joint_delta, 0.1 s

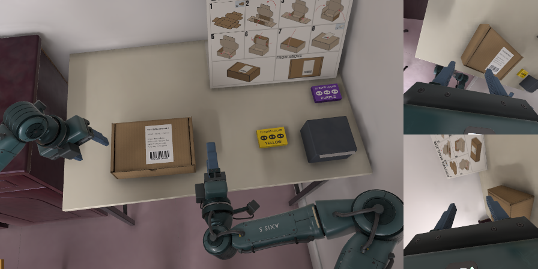R joints 96 39 -120 134 -2 -90 -157, 492 -126 959, 98 3 -21, -21 1 -98, 70. L joints 89 42 -79 87 97 -86 66, 533 173 951, 7 -27 -96, 35 -90 28, 69. Torso joints 327. Base. Camera 238 -97 1709, 38 -1 -92, -6 -100 -1

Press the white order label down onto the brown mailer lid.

R502507498505498501499500 L507522506492504477474500 B500500500
